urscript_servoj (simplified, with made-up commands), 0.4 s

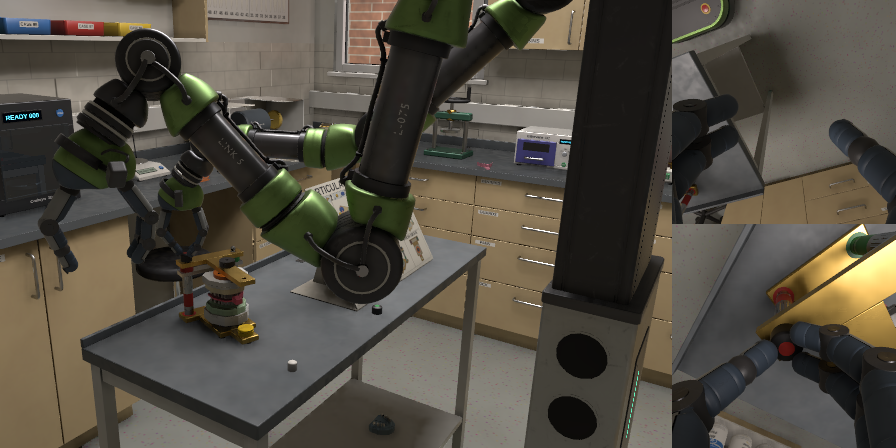R joints -23 37 53 14 -54 158, 687 59 166, -1 -1 -100, -76 -65 2, 8, tips 0 -13 145, 12 13 147, -12 12 147. L joints 32 4 133 -22 -102 -157, 388 460 333, 0 0 -100, 40 91 0, 60, tips 0 39 145, 12 -38 146, -12 -38 147. Torso joints 837. Base. Camera -229 887 590, 52 -80 -29, -83 -55 2
right: servoj([-0.3998, 0.6543, 0.9317, 0.2425, -0.9401, 2.7520])
right: rq_move(238)
right: set_thumb([0.000, -0.013, 0.145])
right: set_index([0.012, 0.013, 0.147])
right: set_middle([-0.012, 0.012, 0.147])
left: servoj([0.5566, 0.0781, 2.3298, -0.3813, -1.7807, -2.7448])
left: rq_move(134)
left: set_thumb([0.000, 0.039, 0.145])
left: set_index([0.012, -0.038, 0.146])
left: set_middle([-0.012, -0.038, 0.147])
set_torso([0.837])
set_base([0.000, 0.000, 0.0000])

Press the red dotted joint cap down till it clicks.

right: servoj([-0.4001, 0.6543, 0.9543, 0.2365, -0.9630, 2.7594])
right: rq_move(208)
right: set_thumb([0.000, -0.022, 0.145])
right: set_index([0.012, 0.022, 0.147])
right: set_middle([-0.012, 0.022, 0.147])
left: servoj([0.5574, 0.0776, 2.3291, -0.3805, -1.7796, -2.7447])
left: rq_move(133)
left: set_middle([-0.012, -0.037, 0.147])
